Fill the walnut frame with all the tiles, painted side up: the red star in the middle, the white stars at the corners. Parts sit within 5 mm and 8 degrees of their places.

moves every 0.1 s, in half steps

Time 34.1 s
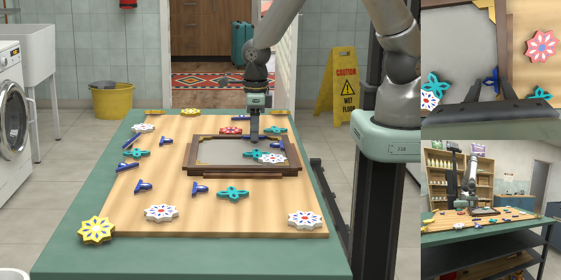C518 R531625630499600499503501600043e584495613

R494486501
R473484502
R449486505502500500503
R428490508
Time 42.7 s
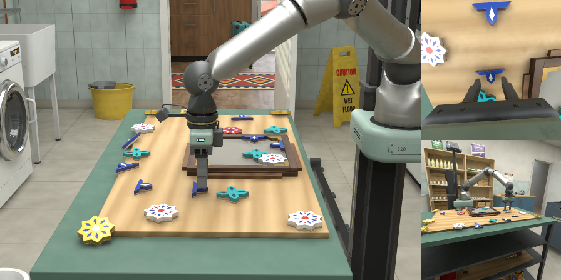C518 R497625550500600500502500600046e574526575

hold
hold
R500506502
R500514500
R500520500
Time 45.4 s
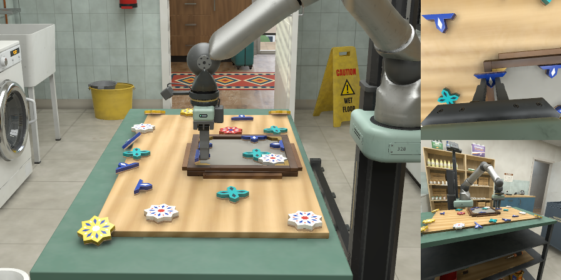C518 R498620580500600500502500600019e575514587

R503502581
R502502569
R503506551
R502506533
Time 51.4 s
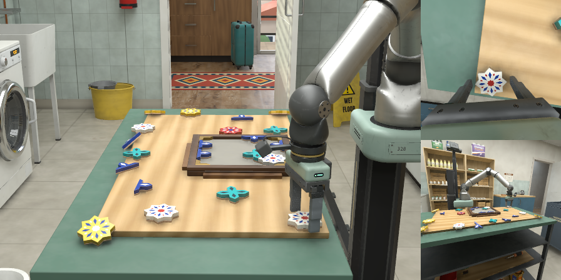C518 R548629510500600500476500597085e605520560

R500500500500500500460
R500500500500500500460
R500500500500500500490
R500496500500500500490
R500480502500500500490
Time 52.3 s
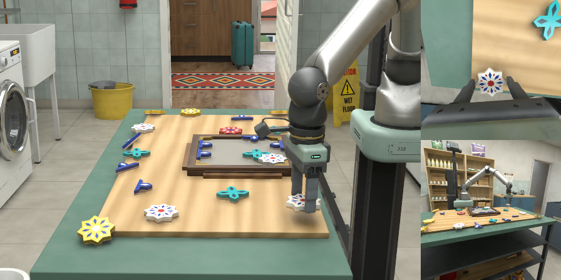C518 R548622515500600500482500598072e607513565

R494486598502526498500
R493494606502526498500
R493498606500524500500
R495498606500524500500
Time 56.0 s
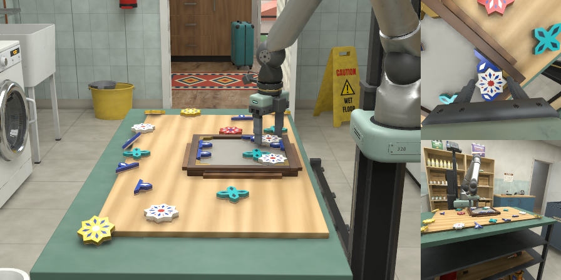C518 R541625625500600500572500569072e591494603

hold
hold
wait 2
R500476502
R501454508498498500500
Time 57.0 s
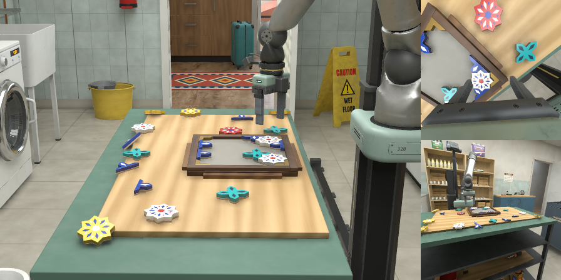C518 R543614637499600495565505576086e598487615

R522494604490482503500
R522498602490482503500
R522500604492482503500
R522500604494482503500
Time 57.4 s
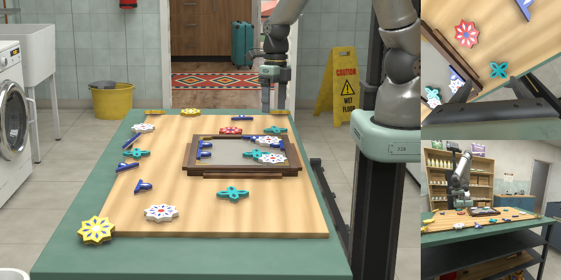C518 R547613657498599487555512583086e594487628

R522500604494482503500
R522500604491482505500
R522500604491484505500
R522502602491484505500
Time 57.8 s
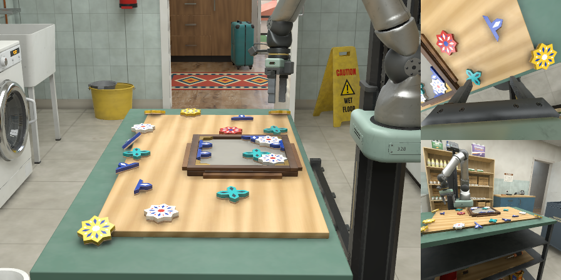C518 R552613680497598480543519588086e587491641

R522502602491482505500
R522502602491482505500
R521510594493482507500
R517522579493484507500
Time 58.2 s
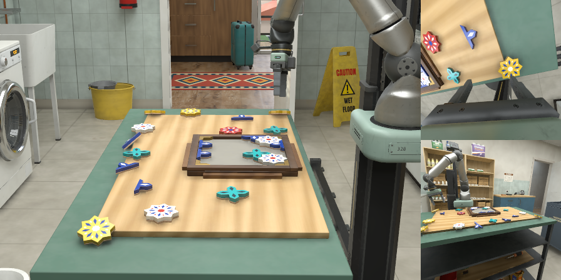C518 R557614706496596472528528592086e580498657

R512538556493486505500
R507548535495488505500
R504540517497494504500
R501524506
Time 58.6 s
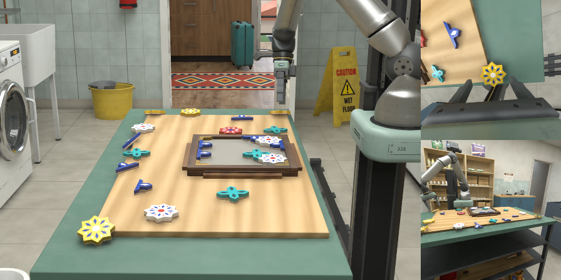C518 R559623714495594468519533593086e576506668

R500512502500500500500
hold
R500500500
hold
R498502500
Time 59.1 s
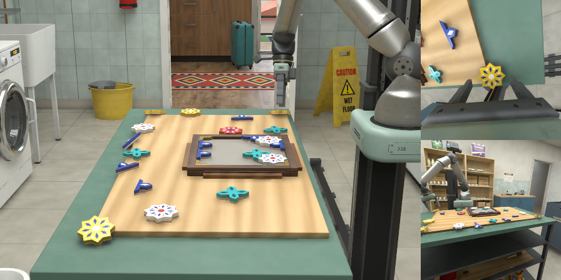C518 R559624715495594467519533593086e575507669

R496512497499496496500
R495522495499496492500
R495524493
R497518494500498498500
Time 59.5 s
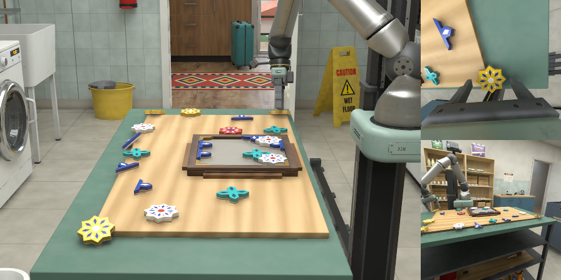C518 R558628714499594467518533593086e572510669

R501512496
R500506498500500500500
R500502500
hold
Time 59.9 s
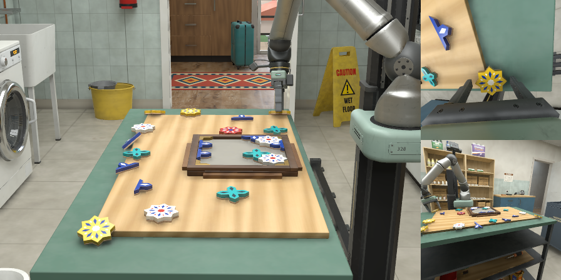C518 R558630713500594467518533593086e571511670

R500500500500500500460
R500500500500500500460
R500500500500500500460
hold
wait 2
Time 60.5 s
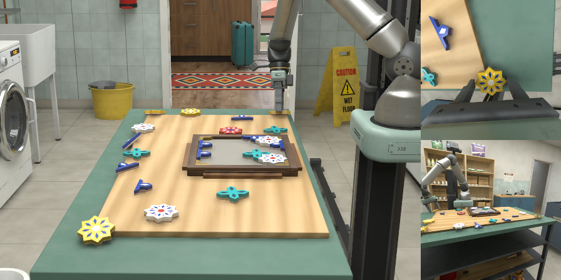C518 R558630713500594467518533593072e571511670

R500500500500500500490
R500500500500500500490
R500500500500500500490
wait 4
R500474498
R499448492502498502500
R496442471503490505500e522458455
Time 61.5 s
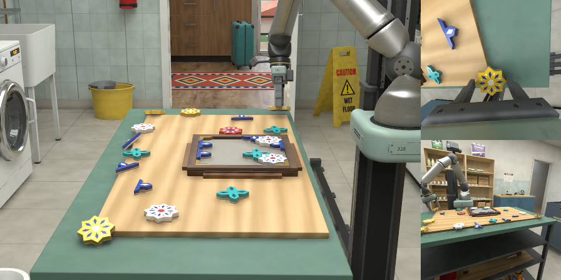C518 R558624713499595468517532593072e574507667

R491450448505482505500
R485466423507478505500
R484482409509478505500
R483494403507478505500
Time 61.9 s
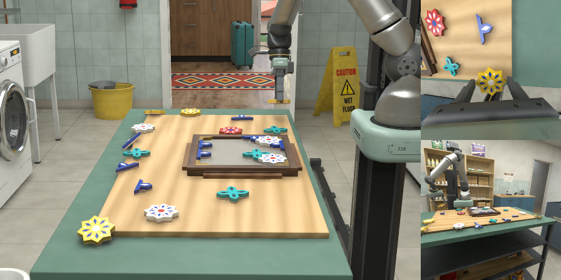C518 R555617697500596473501527596072e580497653

R484498401507478505500
R482498400507478505500
R482498400507480505500
R483500403507478505500
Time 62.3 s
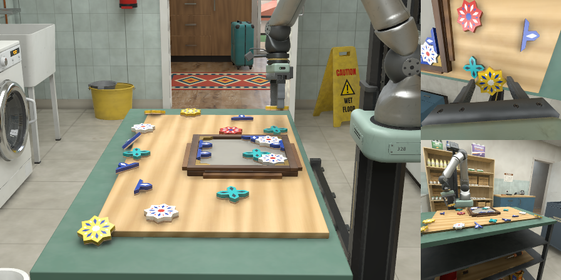C518 R551616675500598479484521597072e588490641

R483500403507478505500
R483500403508480503500
R484500401508478503500
R482500400508478503500
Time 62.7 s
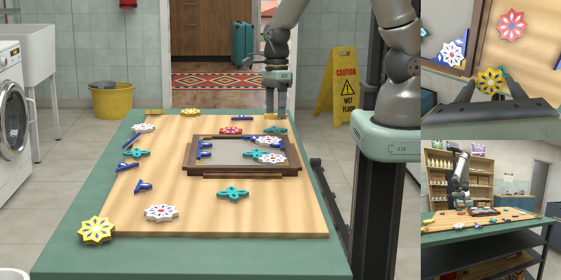C518 R548616653500599485467514594072e595487631

R483500403508478503500
R483498403508478503500
R483498403508478503500
R482500400506478501500
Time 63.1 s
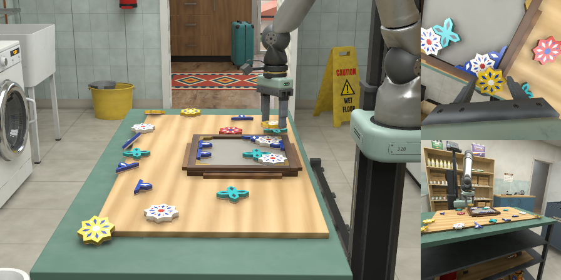C518 R544616631499600492452507587072e598486623

R481500402506478501500
R484504413508478501500
R488508428508478501500
R491516446506480501500
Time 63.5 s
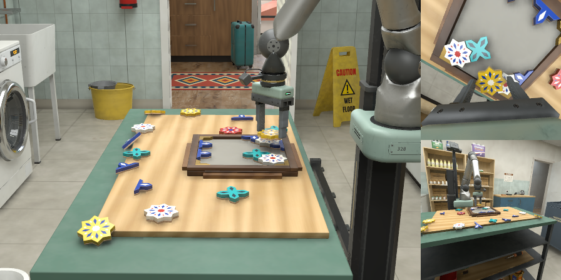C518 R541617611500600498437502578072e597488613

R493518465504484501500
R496516483502492500500
R499510494502496500500
hold
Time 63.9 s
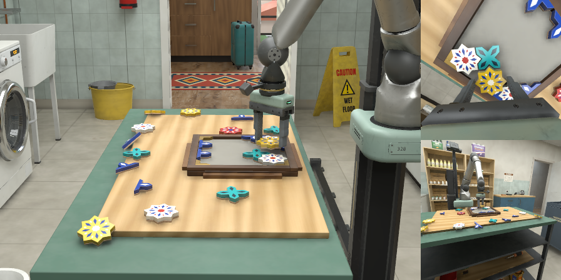C518 R540621606500600500431500573072e595490609

hold
R500500502
hold
hold
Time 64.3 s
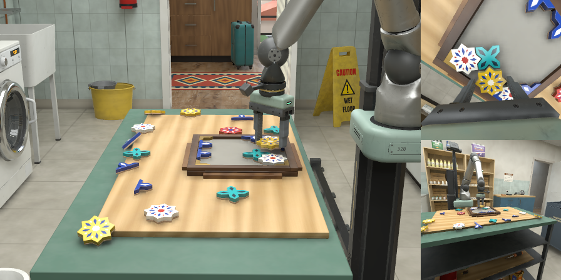C518 R540621606500600501431499573072e595490609

R500504500
R500508500
R500508500
R502508500
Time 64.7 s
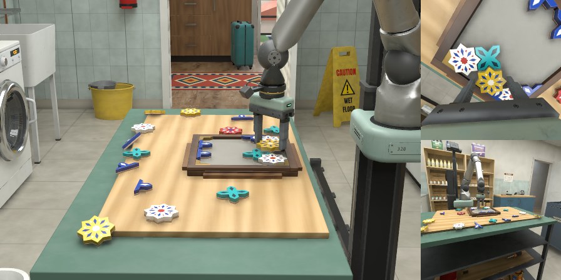C518 R540622606500600501431499572072e594491608

R500508500
R500508500
R500508502
R500508502
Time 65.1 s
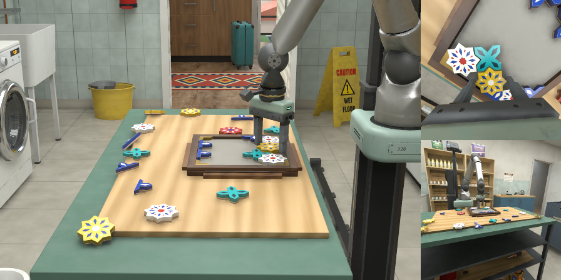C518 R540624606500600501431499573072e592492608

R500506500
R500502500500500500510
R500500500500500500509
hold
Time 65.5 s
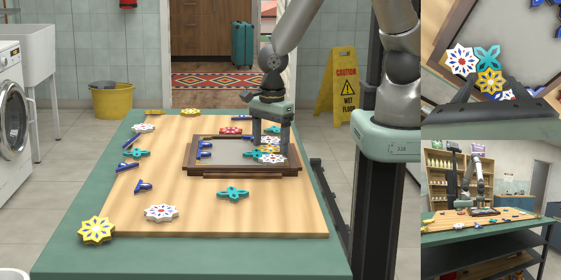C518 R540625606500600501431499573081e592492608

hold
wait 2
R500492502
R499484508500502500500
R496484530500510500500
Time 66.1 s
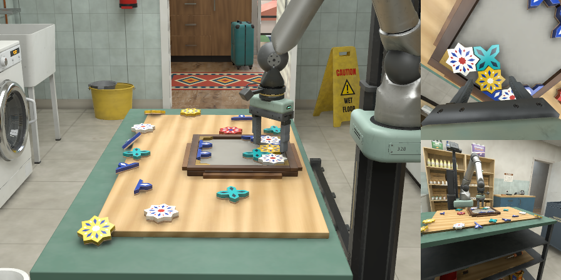C518 R540623607500600501432499573081e593491608

R492486555500518500468
R489490581500520500500
R486494597500520500500
R485498605500522500500
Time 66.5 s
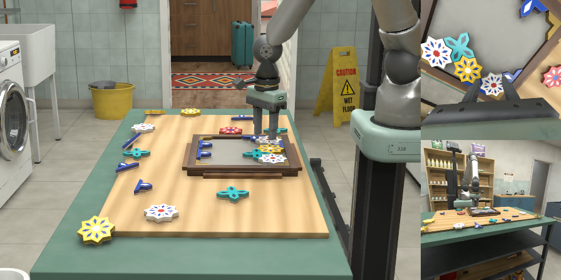C518 R537621624500600500443499582049e592490615

R485500605500522500500
R483500605500520500500
R483500605500520500500
R486500603500520500500
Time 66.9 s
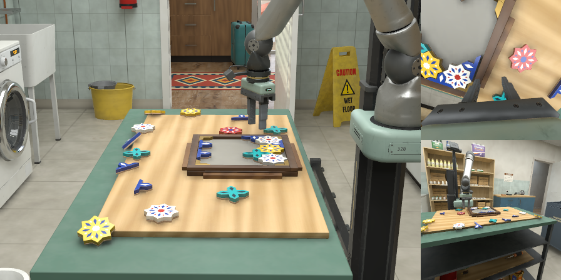C518 R534621647500600500457500590049e585492624

R483500605500520500500
R483500605502520500500
R485500605502522500500
R486500603500522500500
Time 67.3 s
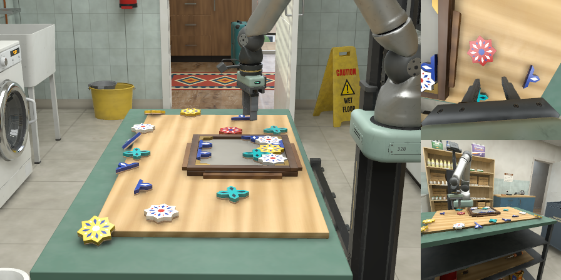C518 R530621670500600500472500596049e578496633

R484500603500520500500
R485504593500520500500
R489510577500520500500
R492516557500518500500
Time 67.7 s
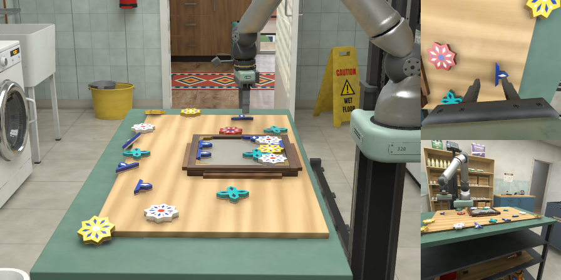C518 R527622689500600500486500599049e571502642

R495518536502514500500
R498514518502510500500
R499508506
R500504502
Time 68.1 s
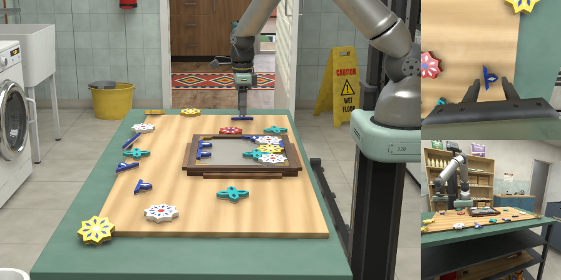C518 R526625696501600500495500600049e568505645

hold
hold
hold
R500506500
R500514500500502500500
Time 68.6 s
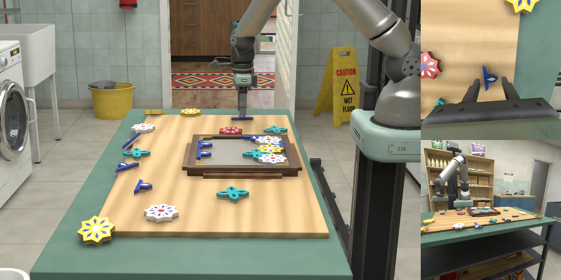C518 R526626696500600500495500600049e568505645

R500518500
R500516500e490510499
R500510500e492508499
R500506500e496504499
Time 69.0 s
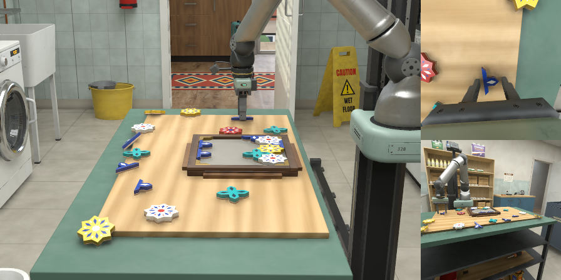C518 R526629696500600500496500600049e566507645

hold
hold
R500500500500500500460
R500500500500500500460
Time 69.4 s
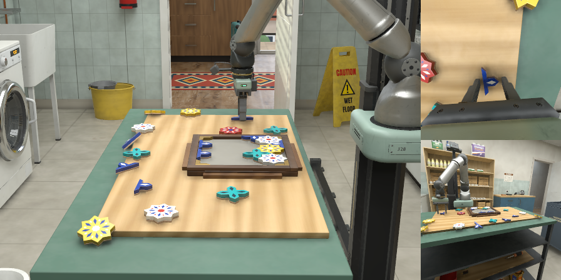C518 R526629696500600500496500600038e565507645

R500500500500500500462
hold
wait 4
R500480498500498500500
R501462492500494500500
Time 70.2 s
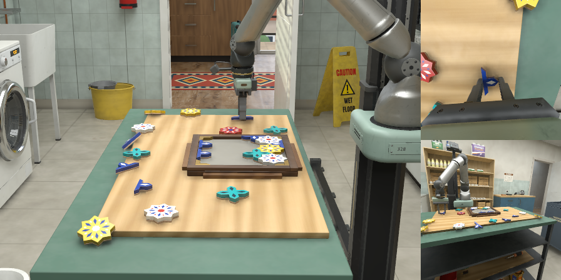C518 R526629696500600500496500600034e566506645

R504458472500482500500
R509464453500472500500
R512474431500466500500
R514486413500464500500
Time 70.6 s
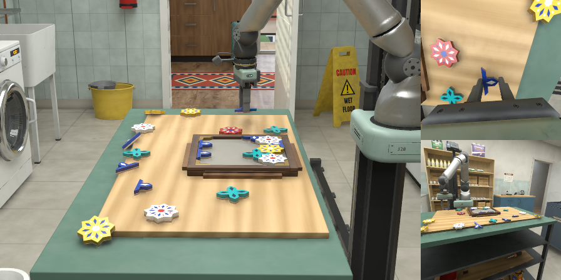C518 R528620686500600500477500597034e574499639

R517496407500464500500
R517500407498464500500
R517500409498464500500
R515500407500464498500
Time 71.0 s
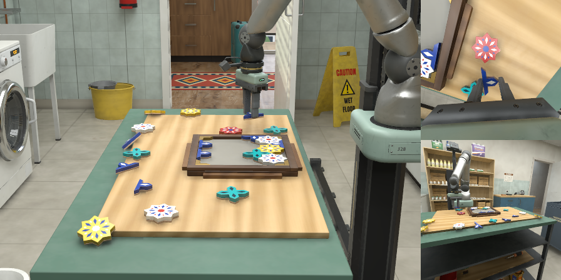C518 R531619668500600500454500589034e582493632

R517500407500466500500
R517500409498466500500
R517498409498464500500
R515500407500464500500
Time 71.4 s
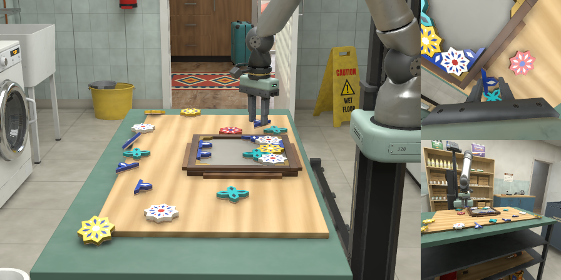C518 R536619645500600500429500570034e589490626

R517500409500466500500
R517500409500466500500
R517500409500464500500
R515500407498464500500
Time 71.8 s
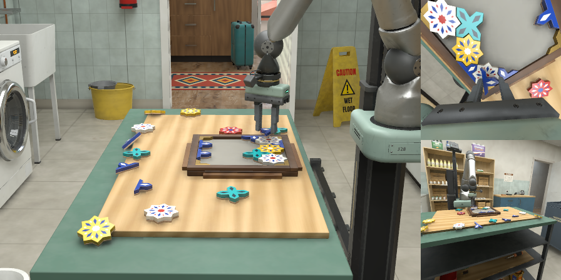C518 R540619625500600500412500548034e594488620

R515500407498464500500
R517500409500464500500
R515502419500466500500
R512504431498466500500
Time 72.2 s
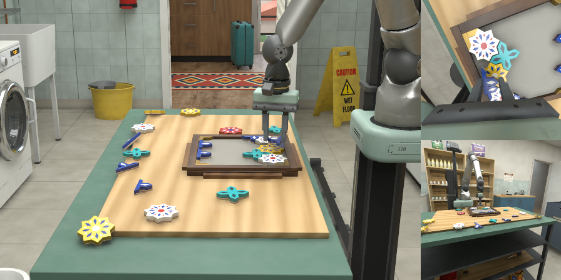C518 R543620605500600500403500523034e596488614

R507506449498468500500
R504506468500476500500
R504506484500486500500
R503504494500494500500
